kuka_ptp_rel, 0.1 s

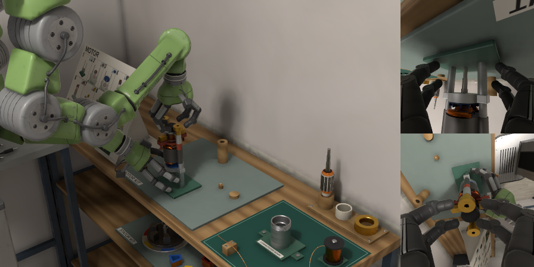R joints -13 -27 75 67 131 146 -32, 442 -76 202, 3 15 -99, -99 16 0, 38, tips 18 -26 131, 18 28 131, -18 22 131, -18 -21 131. L joints -40 -11 -11 110 156 47 96, 430 -52 41, 65 -37 -66, 48 88 -2, 92, tips 19 54 146, 18 -54 146, -18 -54 147, -18 54 147. Torso joints 800. Base. Camera -329 -1300 927, 51 73 -46, 81 -59 -5

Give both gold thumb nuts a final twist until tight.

R: GRIP(32.2)
R: SET_index({index_x 0.0, index_y -1.4, index_z 0.0})
L: GRIP(88.5)
